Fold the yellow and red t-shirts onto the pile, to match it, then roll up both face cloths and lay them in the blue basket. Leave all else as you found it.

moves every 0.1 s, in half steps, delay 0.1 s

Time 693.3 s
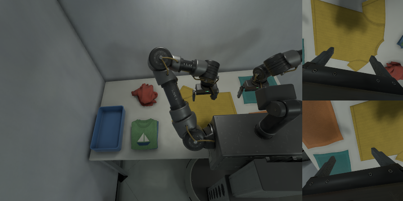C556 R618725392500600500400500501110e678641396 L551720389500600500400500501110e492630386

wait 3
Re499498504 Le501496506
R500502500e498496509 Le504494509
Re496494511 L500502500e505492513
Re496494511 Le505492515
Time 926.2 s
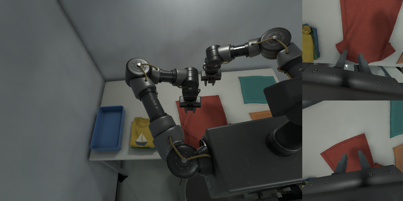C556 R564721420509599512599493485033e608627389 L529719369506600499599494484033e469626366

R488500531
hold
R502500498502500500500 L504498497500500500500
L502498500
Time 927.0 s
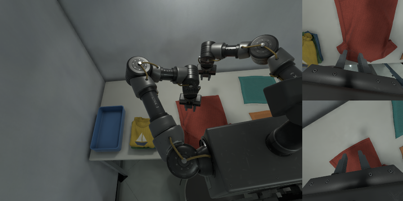C556 R560721429509599512597494476033e601631387 L529718371505600498597494475033e470624367

hold
hold
hold
R498502500 B500500504
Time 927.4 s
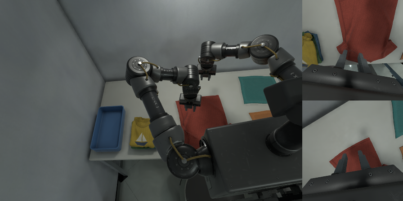C556 R560721429509599512597494476033e601631386 L529718371505600499597494476033e470624367

B500500515
B500500533
R496498499 B500500551
L493500497 B500500562
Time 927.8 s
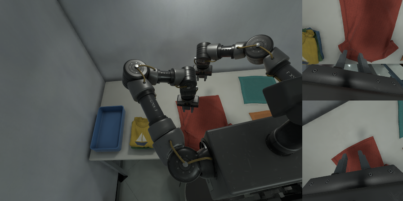C556 R551721428508599513598495481033e596631387 L524718368505600499598495481033e466624362

R493498497 B500500568
L497500496 B500500566
B500500557
B500500543
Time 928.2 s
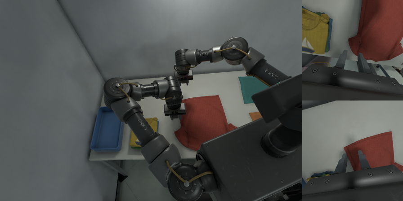C556 R521721421506599514600494500033e574631389 L505719357506600500600494500033e451624340

R504500501 B500500525
R505500503 L505500503
R507500503
R505500503
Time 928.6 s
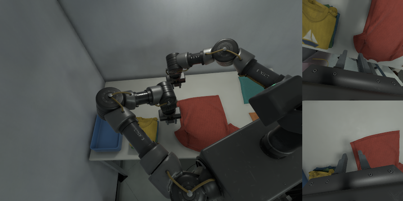C556 R512721417505599514600494506033e564631389 L501719352506600500600494506033e446624330

L502498502
hold
hold
hold
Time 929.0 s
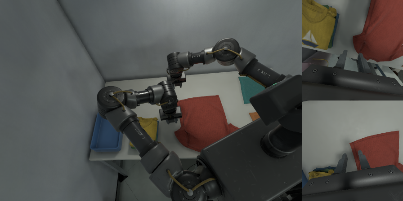C556 R513721417505599514600494506033e565631389 L501718353506600500600494506033e446624330

hold
hold
R500506500e500508500 L500508500e500508500
R500520500e500522500 L500522500e500522500
